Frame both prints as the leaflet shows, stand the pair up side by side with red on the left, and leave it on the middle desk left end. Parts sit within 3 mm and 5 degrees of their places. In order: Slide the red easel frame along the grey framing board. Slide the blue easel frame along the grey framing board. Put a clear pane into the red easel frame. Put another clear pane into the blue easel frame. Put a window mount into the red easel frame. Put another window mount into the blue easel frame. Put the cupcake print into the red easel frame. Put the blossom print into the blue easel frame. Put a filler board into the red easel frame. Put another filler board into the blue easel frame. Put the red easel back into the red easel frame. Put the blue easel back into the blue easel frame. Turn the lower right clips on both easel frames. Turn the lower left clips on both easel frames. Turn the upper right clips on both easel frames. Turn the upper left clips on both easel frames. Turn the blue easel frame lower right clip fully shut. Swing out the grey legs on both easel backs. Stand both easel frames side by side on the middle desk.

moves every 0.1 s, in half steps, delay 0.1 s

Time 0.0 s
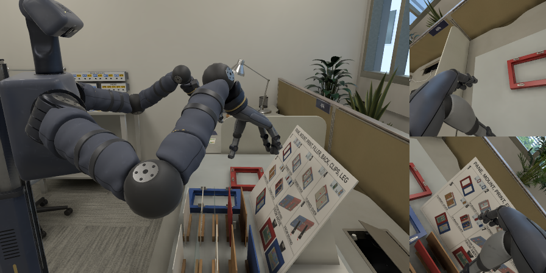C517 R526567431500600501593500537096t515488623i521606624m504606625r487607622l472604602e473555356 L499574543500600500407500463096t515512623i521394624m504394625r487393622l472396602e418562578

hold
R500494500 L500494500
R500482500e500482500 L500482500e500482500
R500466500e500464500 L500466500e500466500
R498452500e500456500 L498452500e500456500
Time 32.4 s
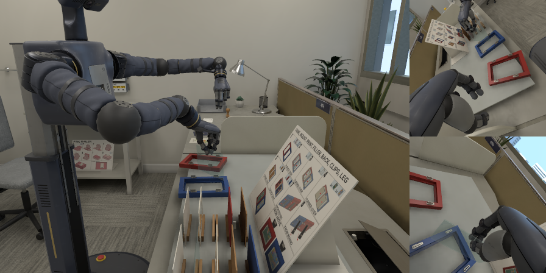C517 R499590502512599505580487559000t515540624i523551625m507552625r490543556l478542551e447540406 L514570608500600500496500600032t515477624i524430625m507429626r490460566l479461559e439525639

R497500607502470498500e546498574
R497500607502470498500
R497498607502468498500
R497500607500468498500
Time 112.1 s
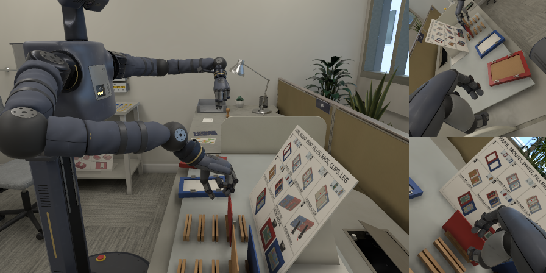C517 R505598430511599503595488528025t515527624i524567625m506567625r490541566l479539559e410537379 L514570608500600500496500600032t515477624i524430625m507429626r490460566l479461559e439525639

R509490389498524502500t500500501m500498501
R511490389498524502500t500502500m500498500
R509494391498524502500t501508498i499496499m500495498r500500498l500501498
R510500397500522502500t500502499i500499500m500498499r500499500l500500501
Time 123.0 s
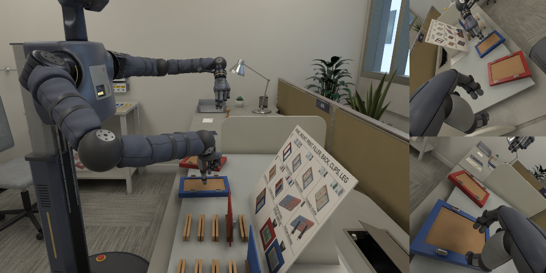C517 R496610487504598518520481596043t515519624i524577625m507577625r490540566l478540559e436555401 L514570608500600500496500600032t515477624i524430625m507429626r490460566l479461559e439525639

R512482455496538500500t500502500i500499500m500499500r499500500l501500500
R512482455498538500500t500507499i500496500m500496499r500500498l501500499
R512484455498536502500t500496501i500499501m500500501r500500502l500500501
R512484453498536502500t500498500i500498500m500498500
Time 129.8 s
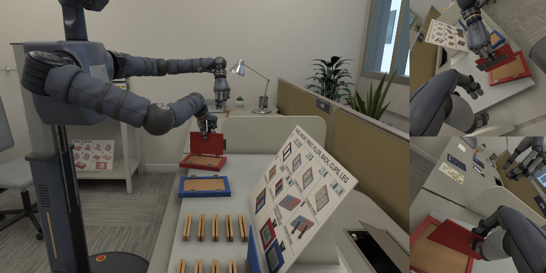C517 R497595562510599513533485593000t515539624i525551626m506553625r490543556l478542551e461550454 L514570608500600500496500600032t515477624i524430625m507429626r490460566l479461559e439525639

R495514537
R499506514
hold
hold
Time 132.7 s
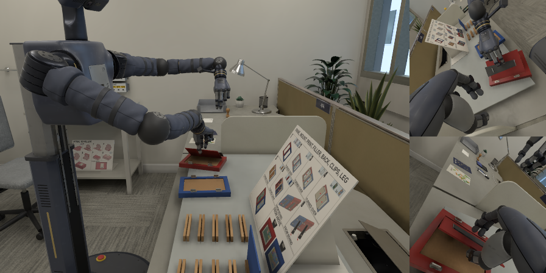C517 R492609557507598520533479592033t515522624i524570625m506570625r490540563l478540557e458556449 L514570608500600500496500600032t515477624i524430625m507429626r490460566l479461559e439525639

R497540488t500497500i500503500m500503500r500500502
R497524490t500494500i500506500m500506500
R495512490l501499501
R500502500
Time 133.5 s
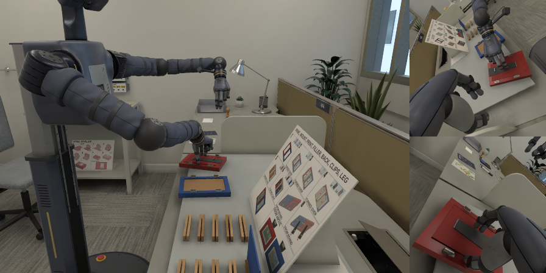C517 R492618555507598520532479592052t515512624i524579625m506580625r490540566l479539560e456560450 L514570607500600500496500600032t515477624i524430625m507429626r490460566l479461559e439525639

R502474506
R500476502t500502500
hold
hold
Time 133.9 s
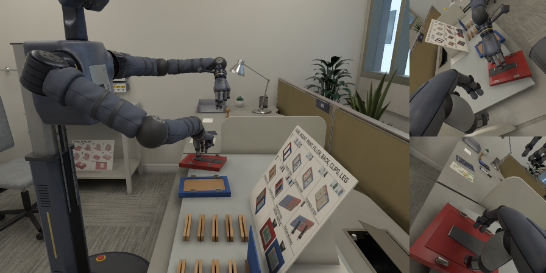C517 R492614557507598520532479592052t515513624i524579625m506580625r490540566l479539560e457558451 L514570608500600500496500600032t515477624i524430625m507429626r490460566l479461559e439525639

hold
R504496472498506500500t500501500
R507492441498512500500
R511488415498518500500t500506500i500497500m500497500l500500499e488498423
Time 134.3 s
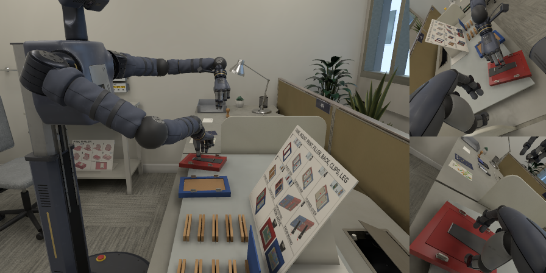C517 R493614553507598519535480592050t515514624i524579625m506580625r490540566l479539560e457558449 L514570608500600500496500600032t515477624i524430625m507429626r490460566l479461559e439525639

R514488401498522500500t500503500l500501500e483498413
R517486392498524502500t500506500l500500499
R515488390498524502500t500501500i500498500m500498500l500500501
R515486390498522502500t500506499i500497500m500497499l500500499
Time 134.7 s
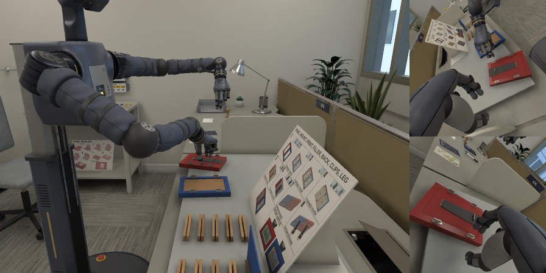C517 R496611532509598517549481585043t515519624i524577625m506577625r490540566l479539559e453558431 L514570608500600500496500600032t515477624i524430625m507429626r490460566l479461559e439525639

R515486390498522502500t500500499i500498500m500498500l500500501
R517484390498524502500t500505500i500497500m500497500l500500499
R517486390496524502500t500498500i500501500m500501500l500500501
R515488390496524502500t500504500i500498500m500498500l500500499e460476433
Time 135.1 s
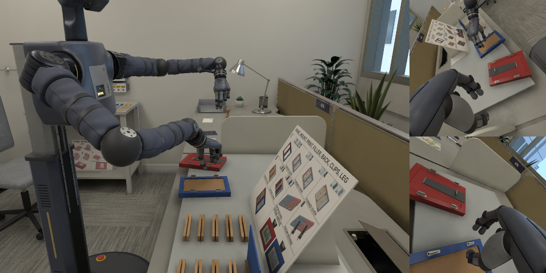C517 R500608509511598514563482575037t515522624i524574625m506574625r490540566l479539559e445557414 L514570608500600500496500600032t515477624i524430625m507429626r490460566l479461559e439525639

R515486390498524502500t500499500l501500500e459472435
R517486392498524502500t500505500i500497500m500497500e457472439
R517486390498524502500t500500501
R517486390498524502500t500504500i500498500m500498500
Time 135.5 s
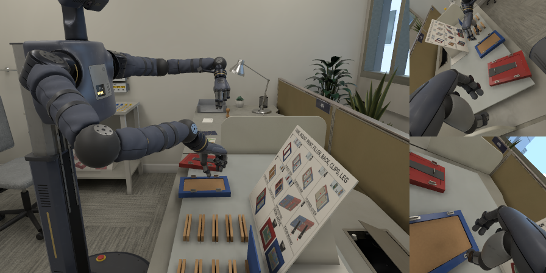C517 R504605485512599510576485563033t515524624i524572625m506572625r490540566l479539559e436552400 L514570608500600500496500600032t515477624i524430625m507429626r490460566l479461559e439525639

R517486390498524502500t500499500m500498500
R517486390498522502500t500505499i500497500m500498500
R515486390498522502500t500499500i500498500m500498500
R517486390498524502500t500504500
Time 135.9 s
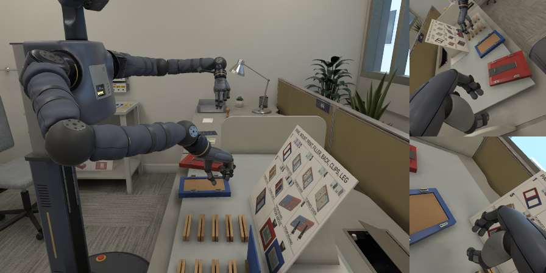C517 R507602462512599507586486550028t515526624i524569625m506570625r490540566l479539559e427546390 L514570608500600500496500600032t515477624i524430625m507429626r490460566l479461559e439525639

R517486390498524502500t500499500i500499500m500498500e467468471
R517486390498524502500t500504499i500498499
R517486390498524502500t499500500i500498500m500498500
R517486390498524502500t500504500
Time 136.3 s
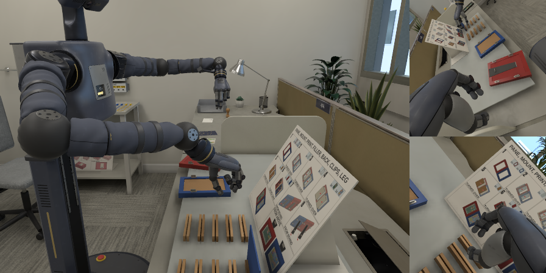C517 R511599438511599504593488534024t515528624i524567625m506568625r490540566l479539559e419540383 L514570608500600500496500600032t515477624i524430625m507429626r490460566l479461559e439525639

R517486390498524502500t500500501m500498501
R517484390498524502500t500502500m500498500
R517486390498524502500t501508498i499496499m500495499r500500497l500500498
R517490388500524502500t500502500i500499500m500498500r499500500l499500500
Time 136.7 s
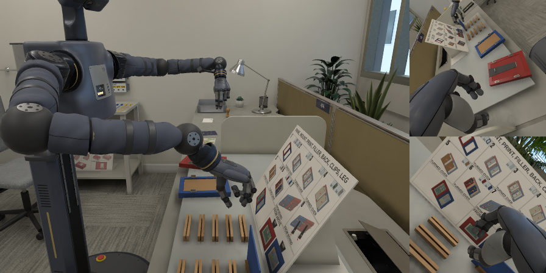C517 R515596415510599501598490517021t515529624i524567625m506565625r490540566l479539559e414536380 L514570608500600500496500600032t515477624i524430625m507429626r490460566l479461559e439525639

R517492390500524502500t500506499i500497500m500497499r500500499l500500499e500486496
R515498394498522502500t499497501i501501501m500500501r500500502l500500501
R514504405498520502500t500504499i500497499m500497499r500500499l501500500
R512512425500514502500t500497501i500499500m500500501r500500501l500500501
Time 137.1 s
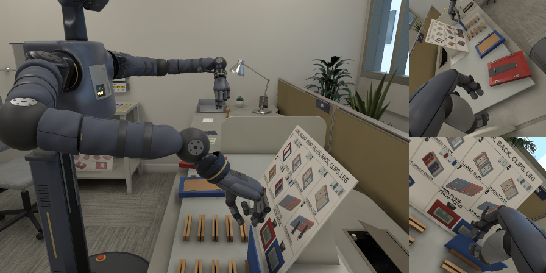C517 R518595392508600500600492500015t515534624i524564625m506563625r490540565l479539559e412534379 L514570608500600500496500600032t515477624i524430625m507429626r490460566l479461559e439525639

R510512447
R504508472498502500500
R501502490
Rt500499500
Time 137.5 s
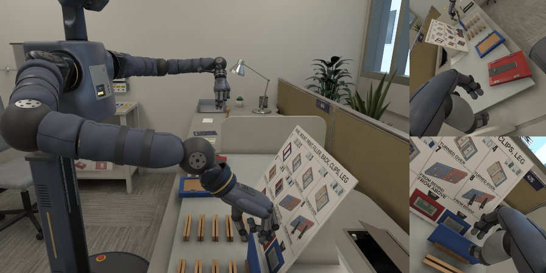C517 R520597382507600500600493496016t515532624i524563625m506562626r490540566l478539559e414535380 L514570608500600500496500600032t515477624i524430625m507429626r490460566l479461559e439525639

hold
R500502502
R502520502
R504540502502500502500
R502548502
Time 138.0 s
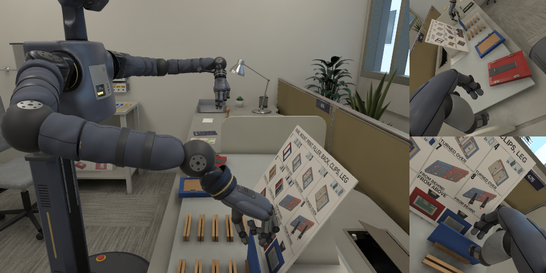C517 R520600382507600499600493496017t515531624i524563625m506563626r490540566l478539559e414535380 L514570608500600500496500600032t515477624i524430625m507429626r490460566l479461559e439525639

R502540500
R500524500
hold
hold
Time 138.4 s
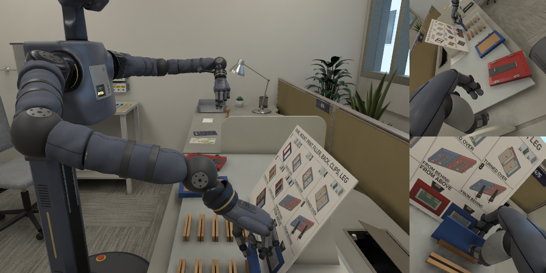C517 R521607382507600500600493496017t515531624i524563625m506563626r490540566l478539559e416539382 L514570608500600500496500600032t515477624i524430625m507429626r490460566l479461559e439525639

Rt500504500i500496500m500495500
Rt500505500m500494500
Ri500495500
Rt500504500i500495500m500494499
Rt500504500i500495500m500494500
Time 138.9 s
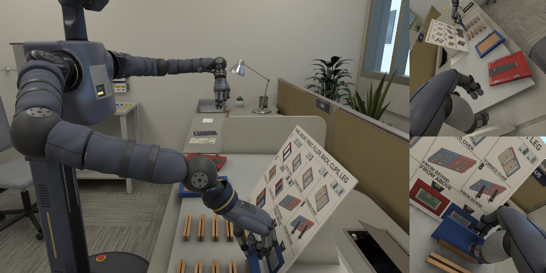C517 R521607382507600500600493496008t515535624i524559625m506557626r490540566l478539559e416539382 L514570608500600500496500600032t515477624i524430625m507429626r490460566l479461559e439525639

Rt500504500i500495500
Rt500504500i500495500m500496500
Rt500503499i500499500m500498499
Rt501511496i499496498m499494496r500500498l501500498
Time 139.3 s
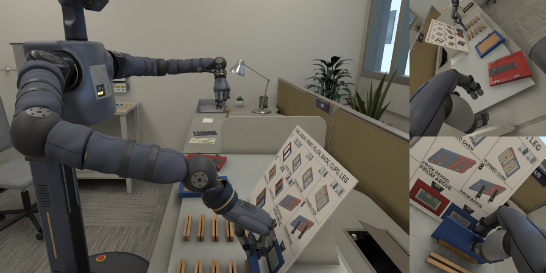C517 R521606382507600500600493496001t515538625i524554626m506553626r490540566l478539559e416539382 L514570608500600500496500600032t515477624i524430625m507429626r490460566l479461559e439525639

Rt502518493i498494497m499491495r500500497
R500496500t502520492i498492496m499490494l501500497
R500474500m499489494r500500497
R498450504r500500497l501500497
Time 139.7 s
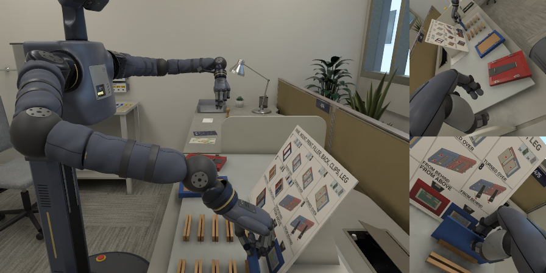C517 R520606382506600500600494496000t515540624i523553625m506552625r490540563l479539557e416539382 L514570608500600500496500600032t515477624i524430625m507429626r490460566l479461559e439525639

R494448523500492500500
R490460545500484500500i498492497r500500497l500500498
R486478569498474498500m501490495l500500498e489486493
R483490590498466498500e492490495
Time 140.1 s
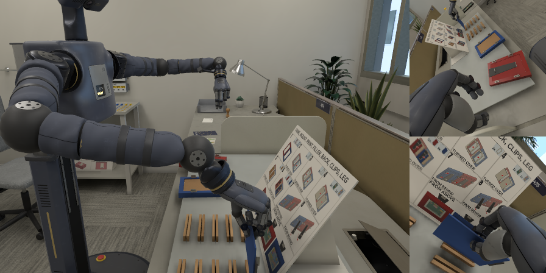C517 R519596389507600500600493503000t515540624i523553625m504552625r490540560l479539554e414535380 L514570608500600500496500600032t515477624i524430625m507429626r490460566l479461559e439525639

R480496600500462498500r500501498l500501498
R478496600502460498500
R478496598500460498500
R480496598500462498500r499501498l500501499
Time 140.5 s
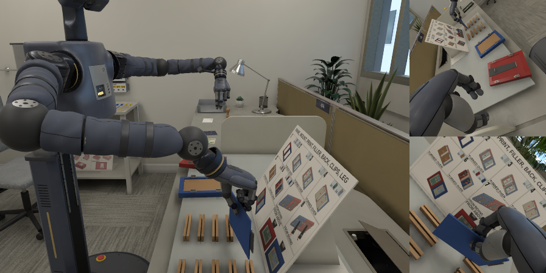C517 R515595409509600502595491531000t516540624i523553625m507552625r490541558l479540552e413534379 L514570608500600500496500600032t515477624i524430625m507429626r490460566l479461559e439525639

R480496600502462498500
R480496600502462498500
R480496598502462498500r500502499l500501499e523504510
R480496598502462498500
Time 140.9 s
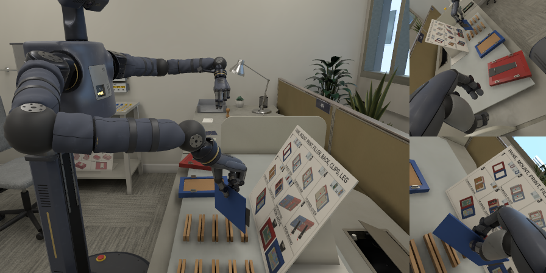C517 R510595431510599504582490556000t516540624i523553625m507552625r490541556l478541551e415536380 L514570608500600500496500600032t515477624i524430625m507429626r490460566l479461559e439525639

R480494598502460496500
R478496598502460498500
R480496598502462498500
R480496600502462498500
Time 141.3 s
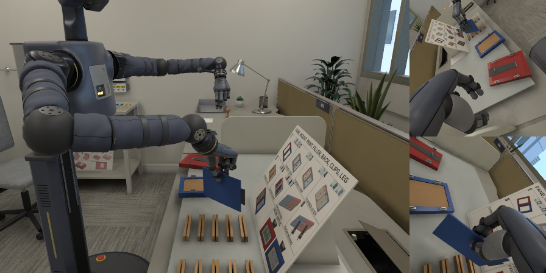C517 R506594451510599508562488577000t516540624i523553625m507552625r490543556l478542551e421538384 L514570608500600500496500600032t515477624i524430625m507429626r490460566l479461559e439525639

R480496600502462498500
R480496598502462498500e547510534
R480496598502462498500
R480496596502462498500
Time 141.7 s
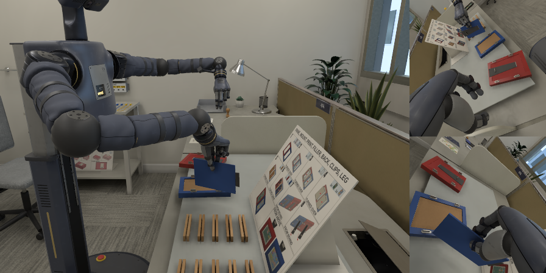C517 R501593473509599512538486591000t516540624i523553625m507552625r490543556l478542551e430542390 L514570608500600500496500600032t515477624i524430625m507429626r490460566l479461559e439525639

R480498598502462498500
R480502598502462498500
R482508594502464498500
R483514588502468500500e545514559
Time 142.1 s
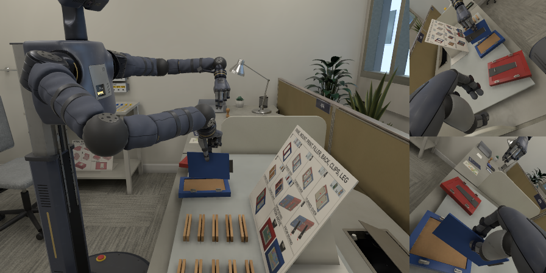C517 R497593494507599515511484598000t516540624i523553625m507552625r490543556l478542551e441546401 L514570608500600500496500600032t515477624i524430625m507429626r490460566l479461559e439525639

R486518569502480500500
R490516549502492500500
R494512525
R497504508
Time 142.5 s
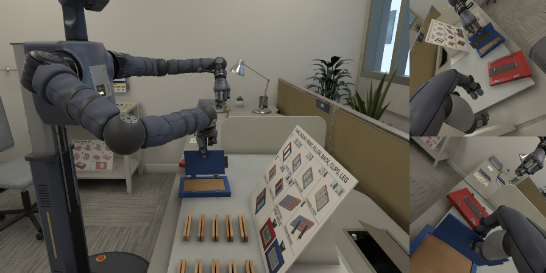C517 R494597507505598517498483599000t516540624i523553625m507552625r490543556l478542551e448549411 L514570608500600500496500600032t515477624i524430625m507429626r490460566l479461559e439525639

Rt500519492i499493497
hold
hold
hold
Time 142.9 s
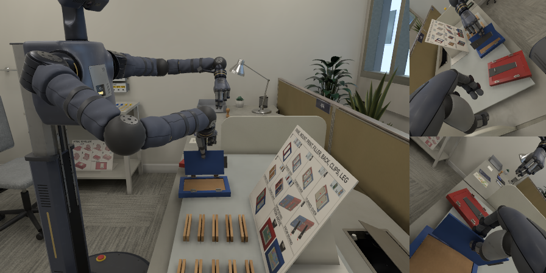C517 R494597508505598517499483599000t515540624i524553625m507552625r490543556l478542551e448549412 L514570608500600500496500600032t515477624i524430625m507429626r490460566l479461559e439525639

R498510496502494498500
R498520494506488496500
R498522496506488496500
R496518498504490498500
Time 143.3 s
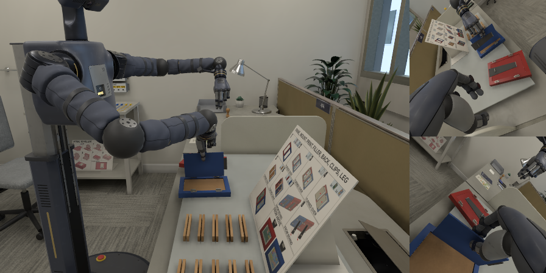C517 R494600507506598520493481598000t515540624i524553625m507552625r490543556l478542551e447551412 L514570608500600500496500600032t515477624i524430625m507429626r490460566l479461559e439525639

R492510503502494500500
R493504507
R499502508500498504500
R504504506501498508500t500514495i499495498m498492496
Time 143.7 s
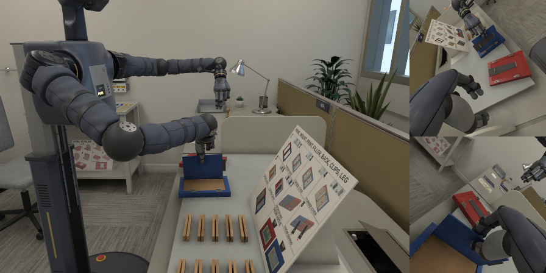C517 R493602508505598521490480597000t515540624i524553625m507552625r490543556l478542551e447553413 L514570608500600500496500600032t515477624i524430625m507429626r490460566l479461559e439525639

R508506503501500508500t500505499i500498500m499497499
R506506502500500504500t500499500i500501500m500501500
R502504500t500498500i500502500m501502500
Rt500501499i500500499m501500499
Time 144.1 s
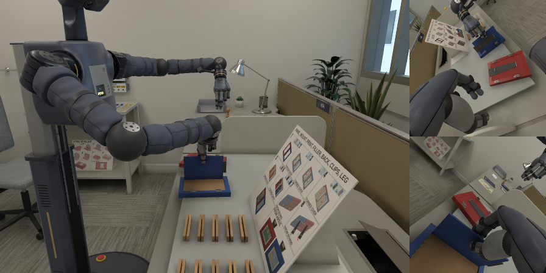C517 R494603509501598521490479597000t516538624i524554625m507553626r490543556l478542551e448554416 L514570608500600500496500600032t515477624i524430625m507429626r490460566l479461559e439525639

Rt500500499i500501500m500501500
R500498498t500497500i500504500m500504500
R499490490500502502500t499487500i501513500m500515499r500498504l500498504
R500484478500506502500t499494500i500506500m500508499r500499504l500499503
R501496464498508502500t500489500i499510500m500511500r500497505l501498506
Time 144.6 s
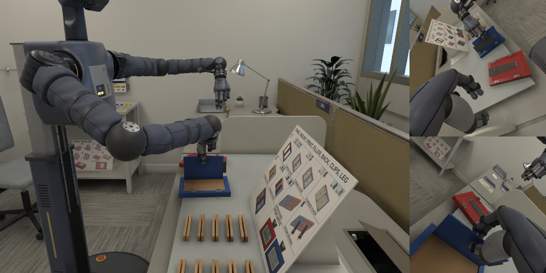C517 R494602508500598521490479597009t515534624i524559625m507558625r490542556l478541551e448554415 L514570608500600500496500600032t515477624i524430625m507429626r490460566l479461559e439525639

R500514452498508502500t500496500i499503500m499503500r500499505l501500503
R500530450500508502500t500492500i499508500m499508500r500499505l500500503
R502540454500506502500t500497500i500503500m499503500r500500504l500500502e476508478
R501548462t500493500i500507500m500507500
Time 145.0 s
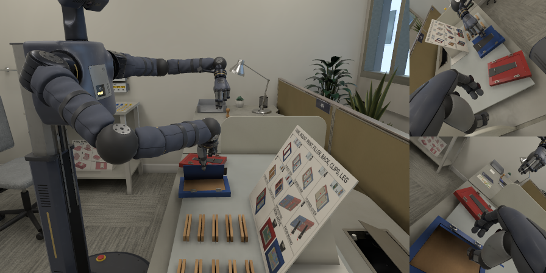C517 R494604499500598521497479598028t515525624i524568625m506568625r490540563l478540556e443554409 L514570608500600500496500600032t515477624i524430625m507429626r490460566l479461559e439525639

R502550470t500496500i500504500r500500502
R501548482t500494500i500506500m500506500l500500501
R501540490500502500500
R499524490t500495500i500505500m500505500
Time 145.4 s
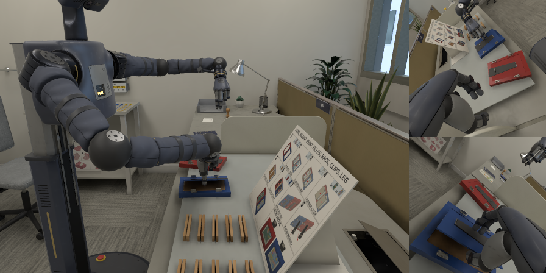C517 R494615492500598521498479598041t515518624i524574625m506575625r490540566l478540558e440558408 L514570608500600500496500600032t515477624i524430625m507429626r490460566l479461559e439525639

R499510490
R500502500l501499501
R499502514t500500501
R500502520
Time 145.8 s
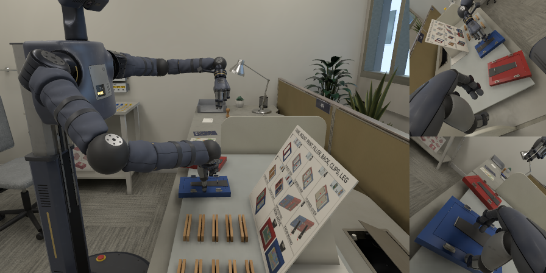C517 R494618491500598521499479598050t515514624i524579625m506579625r490540566l478540559e439559408 L514570608500600500496500600032t515477624i524430625m507429626r490460566l479461559e439525639

R500498520
R499486512
R500474506t501501499
R500478500t500500499
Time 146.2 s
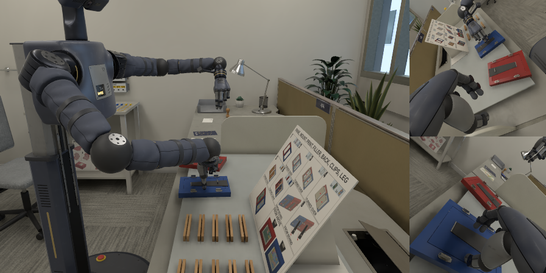C517 R494617495500598520499480598050t515514625i524579625m506580625r490540566l479539560e440559410 L514570608500600500496500600032t515477624i524430625m507429626r490460566l479461559e439525639

hold
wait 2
Lt500501501i500498501m499501499
Lt500508502i499490502m499509494
Lt499521502i496477502m498522478
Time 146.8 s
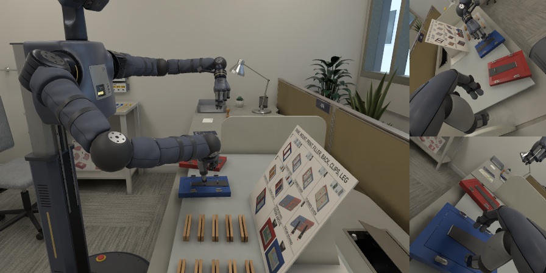C517 R494614495500598521499479598050t515514624i524579625m506580625r490540566l479539560e440558409 L514570608500600500496500600032t515477624i524429625m507430626r490460566l479461559e439525639

Lt500530499i496470498m500526459
Lt500528497i494475496m501518460
Li495486496
Lm500500488
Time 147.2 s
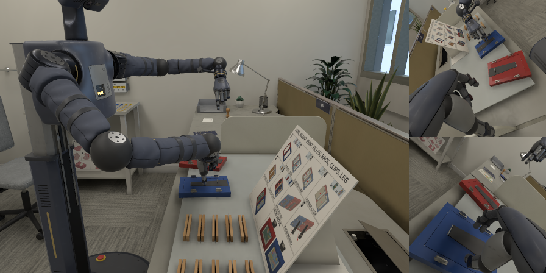C517 R494614495500598521499479598050t515514624i524579625m506580625r490540566l479539560e440558409 L514570608500600500496500600061t515505625i519400625m506457587r490460566l479461559e439525639

Lm500499494
Li499500500
Ri500501501m500499500
Rt500495501i498507501m499490496
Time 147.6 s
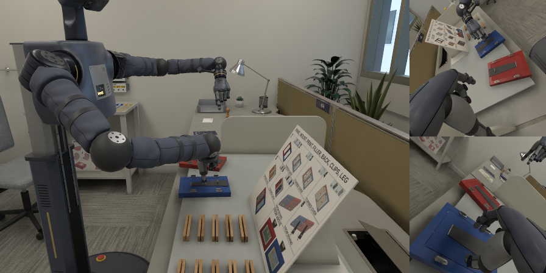C517 R494614495500598521499479598050t515514624i524579625m506580625r490540566l479539560e440558409 L514570608500600500496500600072t515512623i516394623m506456575r490460566l479461559e439525639

Rt500485501i495516501m499475483
Rt500478500i494520500m499467463
Rt501479498i494519497m501474459
Ri496511497m501488468
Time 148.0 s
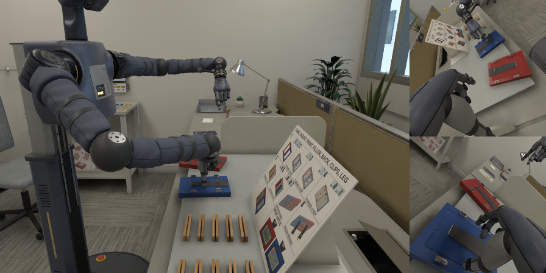C517 R494614495500598521499479598059t515501625i520594626m505555608r490540566l479539560e440558409 L514570608500600500496500600072t515513623i515394624m506456574r490460566l479461559e439525639

Rt500494498m501497487
Rm500499494
Rm500500497
Rt500503501i500497501 Lt500498501i500501501
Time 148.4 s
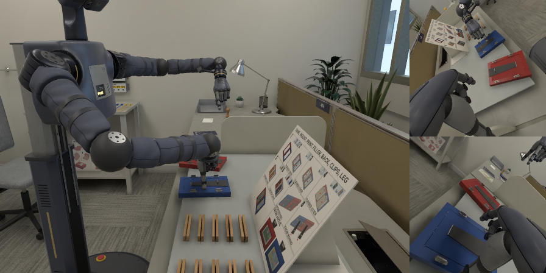C517 R494614495500598521499479598071t515488623i516605624m506543577r490540566l479539560e440558409 L514570608500600500496500600072t515513623i515394624m506456574r490460566l479461559e439525639

R502498506498500500500t500503501i500498501 L503504494500490500500
R507498509t500505502i499495502e513490507 L507510487500478500500i500503501
R509498513496500500500i499497501 L509514483500468500500t500492502i500507502
R509500513496502500500t500505501i500494501 L510516481500464500500t500497501i500502501
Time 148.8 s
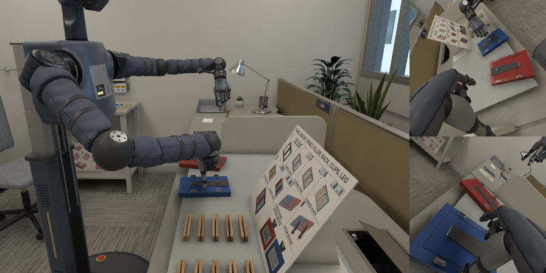C517 R495614496500598520499480598067t515491624i516603625m506543575r490540566l479539560e442557410 L515571606500600500489500599069t515511623i515397625m506456574r490460566l479461559e438525639

R507500513496502500500t500505501 L510516479500462500500t500492502i500506501m500500499r500500499
R507498511496500498500t500501500i500502500 L510516479500462498500t500501500i500497499m501500500r500499500
R507498511494500498500t500503499i500503498 L508516479500464498500t500495501i500503501m500500499r500500499
R507500513494502500500i500501498 L508518479500464500500t500482502i500517502m500500497r500500498l500500498
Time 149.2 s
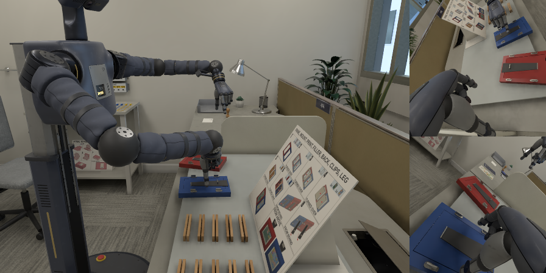C517 R497614498500599517499483599058t515496625i515594627m506543575r490540566l479539560e444556412 L517574602500600500462500593059t515504625i515404626m506456574r490460566l479461559e434525641

R509500513496502500500t500503500i500495499 L508518479500462500500t500499499i500502499m499500500r500500501l501500500
R509498511496502500500t500505500i500495499 L506518479500462500500t500502498i500498498m500500501r500500501l500500501
R509498511496500500500t500506499i500498498 L504518480500462500500t500507498i500492498
R507500511496500500500t500504500i500497497 L502518478500462500500t500498500i500503500
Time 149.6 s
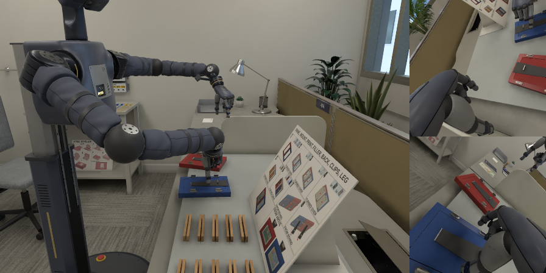C517 R498614501500599513501487599053t515499625i515591626m506543575r490540566l479539560e447555415 L519578598500600500439500579051t515499625i515408626m506456573r490460566l479461559e431525643

R507502513496502498500t500503497i500495493 L500518478500462500500t501481501i501520501m500500498r500500498l500500498
R509500513496502498500t500505493i500494493 L498518478500462498500t500497500i500504500m500500501r499500500l501500500
R509498511496502500500i500496493 L496518478500462500500t500500499i500498498m500500501r500500501
R509500511494500500500t500503494i500496493 L494518478500464500500t500503499i500498498m500500501r500500501
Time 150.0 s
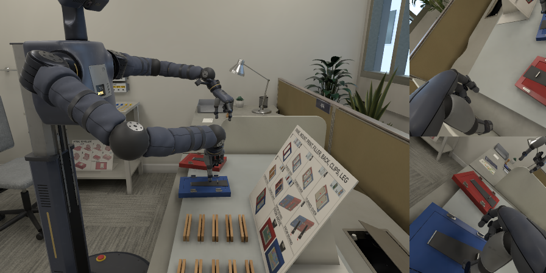C517 R500614504500599510501490599043t516506622i515585619m506543575r490540566l479539560e449554418 L519582593500600500419500559037t516490626i516419627m506456573r490460565l478461559e430525643

R507500513t500505491i500496493 L492516479500464500500t500503499i500497498
R507500513496502500500t500505494i500499498 L488518479500462500500t500499496i500502493
R507500513496502500500t500506498i500496500m500500499r500500499l500500499 L486518481500462500500t500495495i500502497
R509500511496502500500t500504495i500496496m500501500r500500499l500501500 L486518481500462500500t500486500i500513500m500500498r500500498l500500498
